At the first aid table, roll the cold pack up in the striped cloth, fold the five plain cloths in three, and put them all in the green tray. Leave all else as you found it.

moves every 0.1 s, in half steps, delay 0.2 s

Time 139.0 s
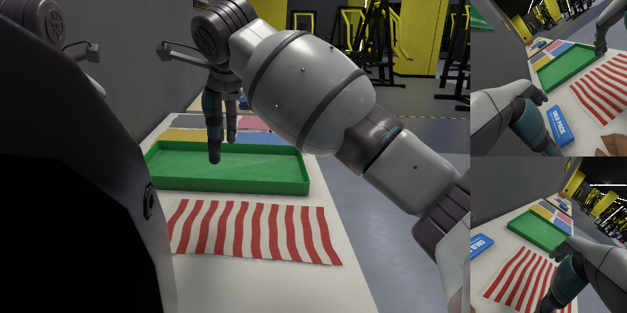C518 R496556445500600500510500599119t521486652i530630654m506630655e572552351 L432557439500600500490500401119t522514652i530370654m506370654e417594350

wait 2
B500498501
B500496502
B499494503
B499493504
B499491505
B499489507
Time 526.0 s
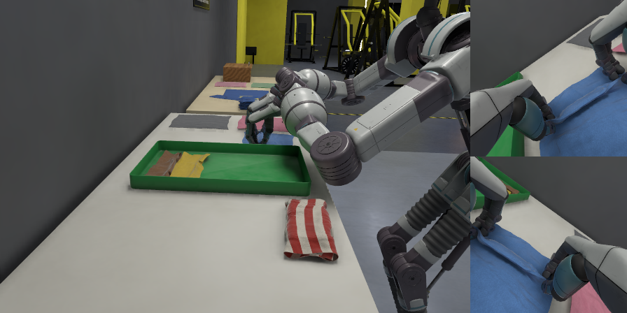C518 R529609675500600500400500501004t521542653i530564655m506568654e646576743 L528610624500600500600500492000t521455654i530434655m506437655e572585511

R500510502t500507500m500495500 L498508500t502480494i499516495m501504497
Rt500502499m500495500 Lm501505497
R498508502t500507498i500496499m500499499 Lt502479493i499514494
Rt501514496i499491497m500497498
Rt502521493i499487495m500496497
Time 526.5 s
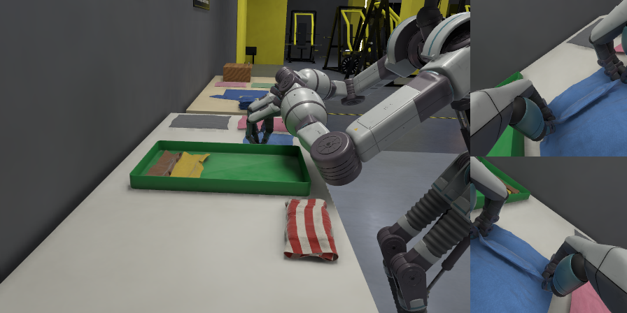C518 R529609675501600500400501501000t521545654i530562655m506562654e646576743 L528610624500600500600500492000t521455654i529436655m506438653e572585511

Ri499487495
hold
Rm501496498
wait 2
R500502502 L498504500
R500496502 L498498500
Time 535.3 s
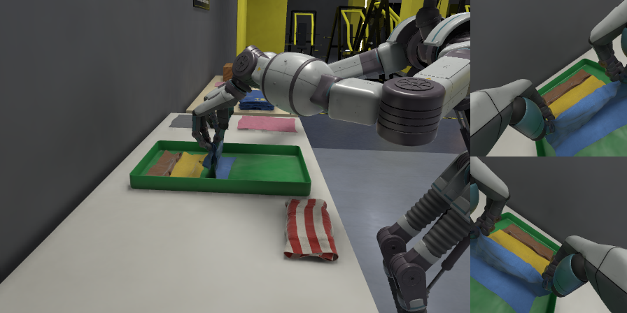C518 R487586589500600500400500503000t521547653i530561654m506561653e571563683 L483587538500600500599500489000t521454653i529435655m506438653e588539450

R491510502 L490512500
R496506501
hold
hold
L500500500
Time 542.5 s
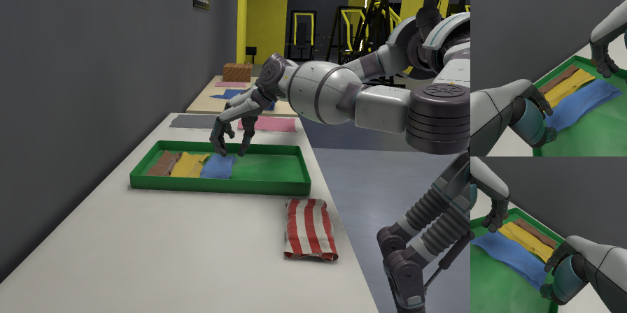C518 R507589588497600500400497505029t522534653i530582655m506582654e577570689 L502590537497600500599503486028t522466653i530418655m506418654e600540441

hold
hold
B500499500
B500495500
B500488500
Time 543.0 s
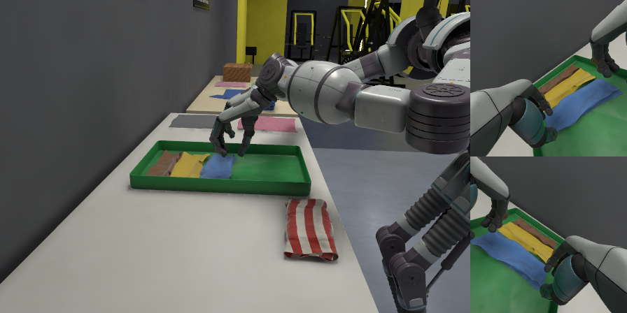C518 R507589588497600500400497505029t522534653i530582655m506582654e577570689 L502590537497600500599503486028t522466653i530418655m506418654e600539441

B500482500
B500476500
B500472500
B501468500
B501465500
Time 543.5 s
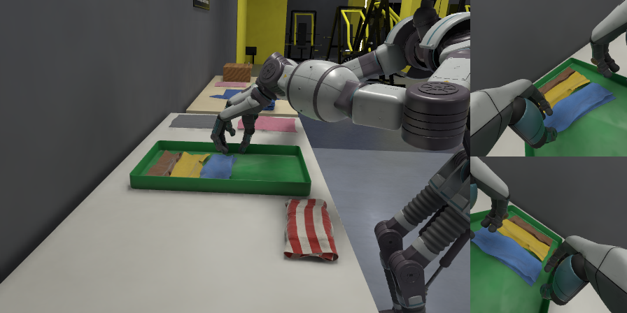C518 R507589599497600500400497505029t522534653i530582655m506582654e578570698 L503590548497600501599503486028t522466653i530418655m506418654e601539450

B500463500
B500463500
B500463500
B500464500
B500467500
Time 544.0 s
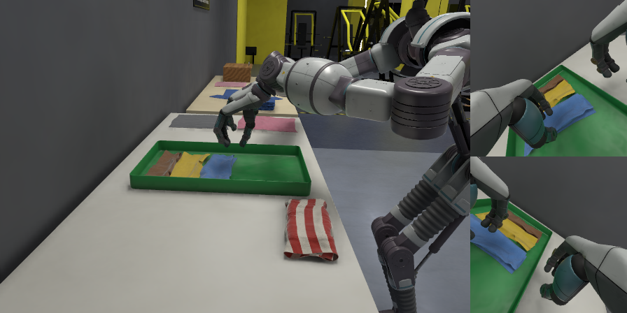C518 R509589619497600500400497505029t522534653i530582655m506582654e579570717 L504589568497600500599503486028t522466653i530418655m506418654e602539469

B501471500
B501475500
B500480500
B500486500
B500492500
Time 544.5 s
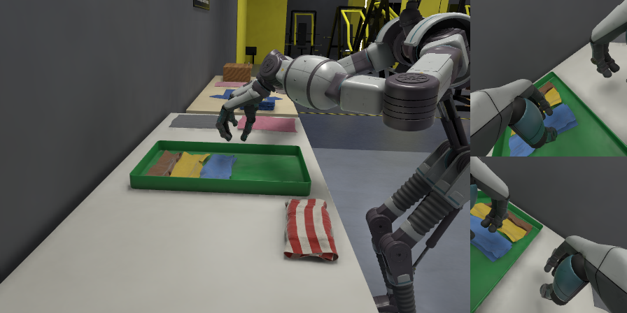C518 R509589632497600500400497505029t522534653i530582655m506582654e580570732 L505590581497600500599503486028t522466653i530418655m506418654e603539483

hold
hold
hold
hold
hold
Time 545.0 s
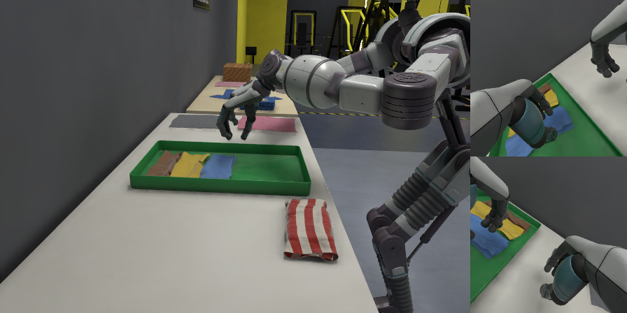C518 R510589633497600500400497505029t522534653i530582655m506582654e581570734 L505590582497600500599503486028t522466653i530418655m506418654e603539485

R497496514t500499500i500502500m500502500 L497496514t500501500i500499500m500499500
R490494526t500495500i500505500m500505500 L490494526t500505500i500495500m500495500
R483490545t500492500i500508500m500508500 L483490545t500508500i500492500m500492500
R478488561t500489500i500510500m500510500 L479486563t500511500i500490500m500490500
R474484576498500498500t500490500i500509500m500509500 L474482578498500498500t500510500i500491500m500490500
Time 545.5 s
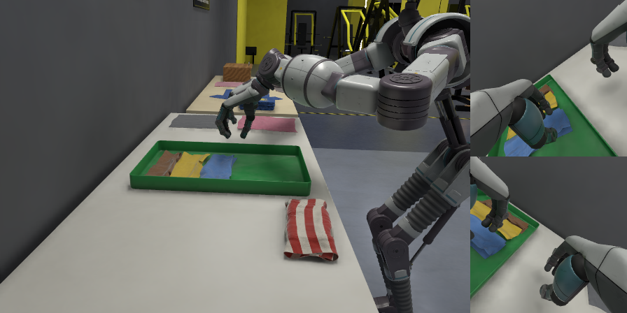C518 R508587638497600500400497505037t522529653i530587655m506587654e582569737 L503588587497600501599503486037t521470653i530413655m506413654e599541489

R470482585e522478558 L472482586m500494500e430506564
R469482591500502498500e523474561 L469482589e429502568
R469482591e524476557 L471484590500498500500e433504571
R471486590e527482553 L471484590e436506574
R470486587500500498500e528482549 L472486588500500498500e440504574
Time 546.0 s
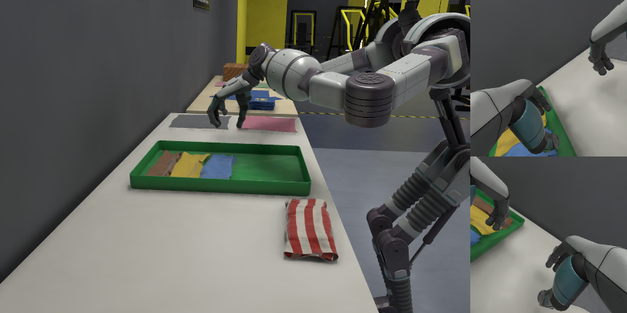C518 R500583662498600500400498505056t521520653i530596655m506596654e588564751 L496584611499600500599501487055t521480653i530404655m506404654e582543505

R470488587e528482547 L471488590e443502577
R471490590 L471492590e447500578
R471494590 L471494590500500500500
R471494590498502500500 L471492590
R471498590 L473498590
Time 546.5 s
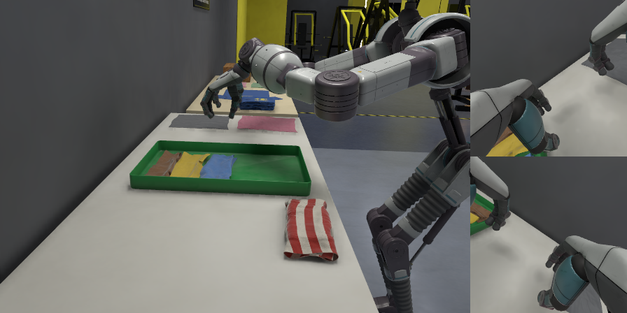C518 R494580683499600501400499505056t521520653i530596655m506596654e595560763 L489581632500600500599500487056t521480653i530404655m506404654e568543525

R471500592500500500500 L474500588e460498583
R473502590 L474500588500500500500e464494584
R473500590 L474500588e468494585
R473500590 L473500590e472496588
R473504590 L473502590e476496589
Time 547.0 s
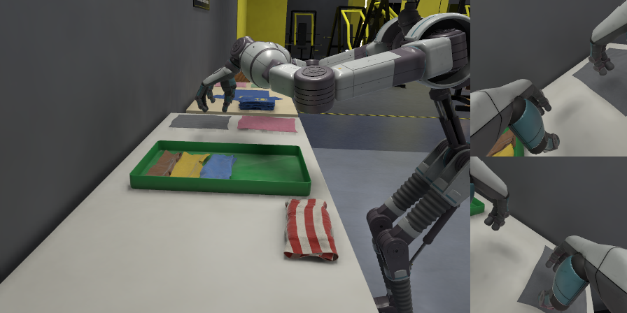C518 R486580708500600500400500505056t521520653i530596655m506596654e602557772 L481581657501600500599499487056t521480653i530404655m506404654e558543547

R473502590 L473502590e478494589
R473500590 L473502590e481494590
R475504591 L476504589e485494591
R473504592 L475502591e489492594
R473506592 L475504591e493492595
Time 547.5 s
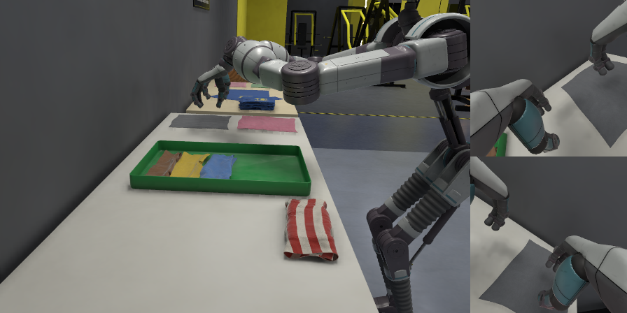C518 R480580729500600500400500505056t521520653i530596655m506596654e607554777 L475582678501600500599499487056t521480653i530404655m506404654e553541571

R475506591 L476508589e497492596
R477504583 L477506581e500488588
R480504571 L480504569
R486504552 L486504552
R490504535 L490504537
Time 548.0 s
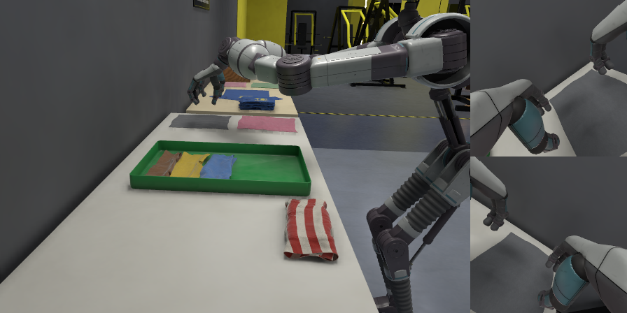C518 R474582753500600499400500505056t521520653i530596655m506596654e608551780 L469583701501600500599499487056t521480653i530404655m506404654e552538595

R494502517 L494502517
hold
hold
hold
hold
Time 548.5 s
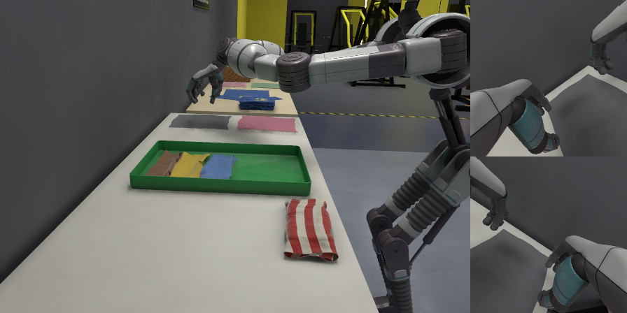C518 R473582756500600500400500506056t521520653i530596655m506596654e608551780 L468583704500600500599500487056t521480653i530404655m506404654e553538601

hold
R489506502t500501500i500499500m500499500 L491506504500498500500t500499500i500501500m500501500
R479512501500500498500 L481512504
R465520502 L468520507e502486527
R454526504500498498500 L460528505500498500500e501474533
R448534504 L455534508500498500500e503468542
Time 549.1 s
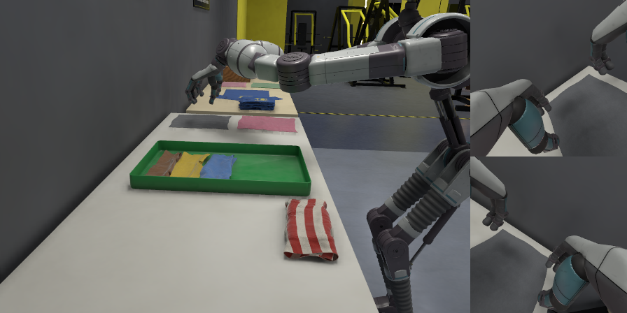C518 R469584757500600500400500505055t522520653i530595655m506595654e605551777 L465586705500600500599500488054t521479653i530405655m506405654e553537604

R448540504502498500500 L453540508500496500500e509482549
R454546504502498500500 L457542507e513498552
R462546504 L466546507500496500500e515504551
R473548502500498502500 L476550505e513504542
R481550502502496500500 L485550505e512510536
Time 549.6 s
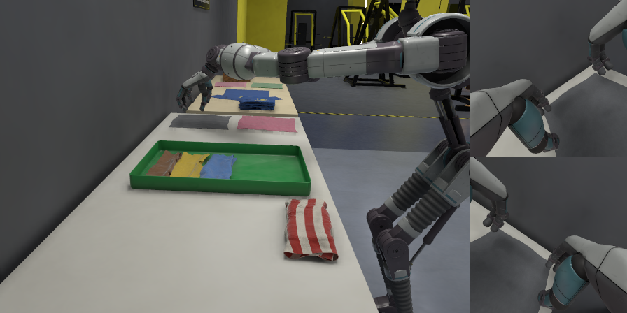C518 R458594758502600500400502503054t522521653i530595655m506595654e595552767 L455595707501600500599499490054t521479653i530405655m506405654e556533617

R489548502 L489546502502498502500
R496542499 L496544501
R502538498 L500538500
R500524498500500502500 L502524502
R500512502 L500512500
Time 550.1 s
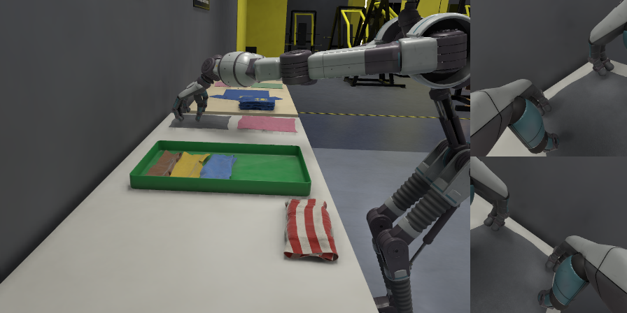C518 R454606758502600501400502502054t522521653i530595655m506595654e593556763 L452607708501600500600499492054t521479653i530405655m506405654e559538624

hold
hold
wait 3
L500500498
hold
L498500498
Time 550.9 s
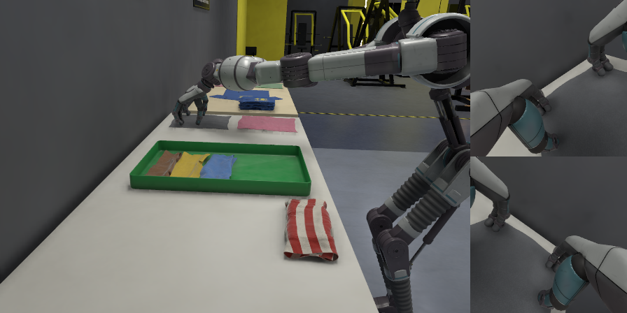C518 R454608758501600500400501502054t522521653i530595655m506595654e593557763 L452609708501600500600499492054t521479653i530405655m506405654e559538624

hold
hold
R500502500
R500506500 L500506500
R500510498 L500512500
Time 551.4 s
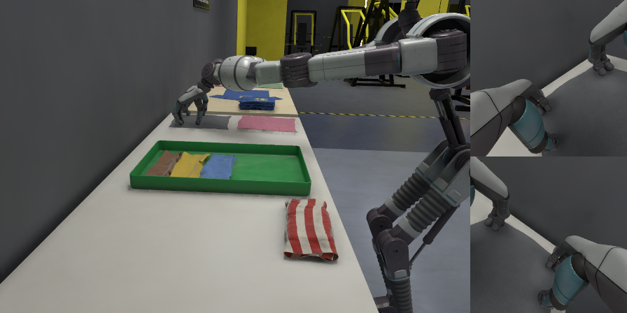C518 R454608758501600500400501502054t522521653i530595655m506595654e593557763 L452609707501600500600499492054t521479653i530405655m506405654e559538624

R500512500 L500514500
R500512500 L500510500
L500512500
Ri499501500
R500514502 Lm500499501
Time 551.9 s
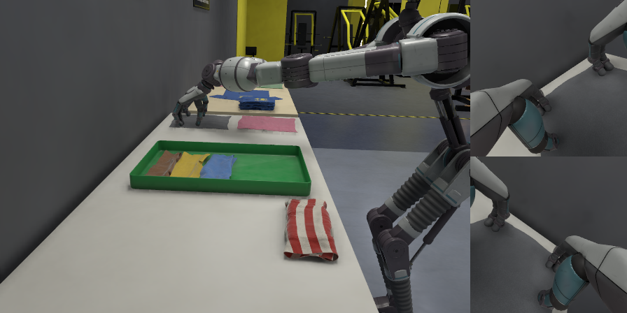C518 R454609758500600500400500502054t522521653i530595655m506595654e593558762 L452610707500600500600500492053t521479653i530405655m506405654e559539624

hold
Rm500501501
hold
Lt500501500
hold
Ri501500500m501501501
Rt500500501
R500514502500500500500 Lm501499501
hold
Rt499500500
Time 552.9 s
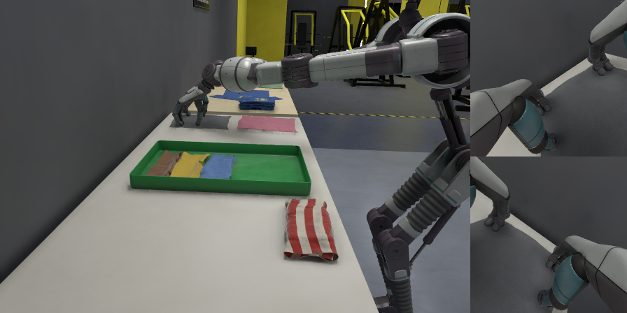C518 R454609758499600500400499502054t522521654i530595654m506595655e594558763 L452610707500600500600500492053t522479653i530405655m506405654e559539624

R498514502 Lt499501501m500499501
Rt499499500m499501500
hold
Lt499502500
hold
R498514502500500498500t499499500
hold
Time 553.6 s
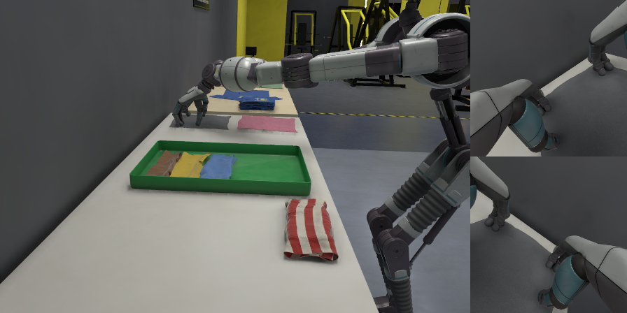C518 R454609758500600500400500502054t521521653i530595654m506595654e594558763 L452610707500600500600500492054t521479654i530405655m506405654e559539625

R498514502500500498500i499500500 Lm499498501
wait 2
R502512502t500504499i500497500m500497500 L500512500t500497500i500503500m500503500
R503512503t500505500i500496500m500495500 L502512500t500495500i500505500m500505500
R505512503498500498500 L506512499t500495500i500505500
R506512501t500504500i500496500m500496500 L506512499t500495500i500505500m500505500
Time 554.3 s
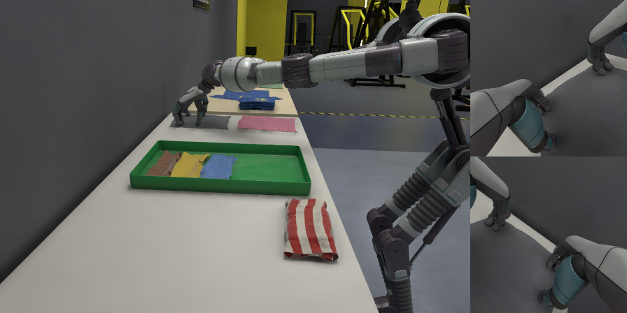C518 R454609758500600501400500502052t521522653i530594654m505594654e594558763 L452610707500600500600500492052t521479653i530407655m505406654e559539624

R506512501t500504500i500496500m500496500 L506510499t501495500i500505500m500505500
R508512502t500503500i500496500m500496500 L506510499t500496500i500505500m500505500
R508512502t500503500i500496500m500496500 L506512499t500496500i500505500m500505500
R508512502t500503500i500496500m500496500 L506512499t500496500i500505500m500505500
R508512502t500503500i500496500m500496500 L506510499t500496500i500505500m500505500
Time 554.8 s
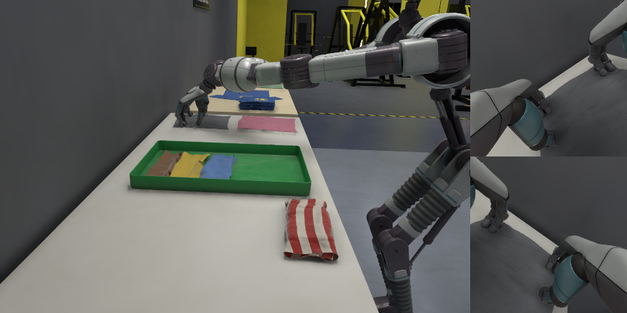C518 R456609758500600500400500502039t521529653i530589654m506587654e595559764 L454610707501600500600499492036t521471653i530414655m506414654e558540620

R508512502t500503500i500496500m500496500 L506510499t500496500i500505500m500505500
R508512502t500503500i500496500m500496500 L504512499t500496500i500505500m500505500
R508512502t500503500i500496500m500496500 L506512501t500496500i500506500m500505500
R508512502t500503500i500496500m500496500 L506512499t500496500i500506500m500505500
R508512502i500496500m500496500 L506510499t500496500i500506500m500505500
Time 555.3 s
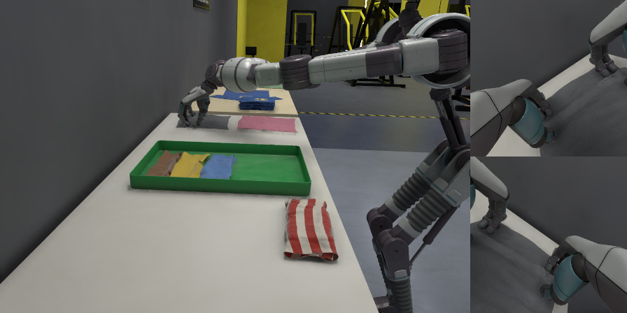C518 R458609758500600500400500502027t521535653i530583654m506580654e597560766 L456610707500600500600500492021t521464653i530422655m506423654e557540618

R508512502t500502500i500496500m500496500 L506512499t500496500i500507499m500505500
R508512502t500502500m500496500 L508512500t500496500i500507499m500505500
R505512503t500502501i500497501m500496501 L506510499t500496500i500506500m500505500
R503512503t500502501i500497501m500496501 L502510500t500497500i500504500m500505500
Rt500503500i500496500m500495500 Lt500497500i500506500m500505500
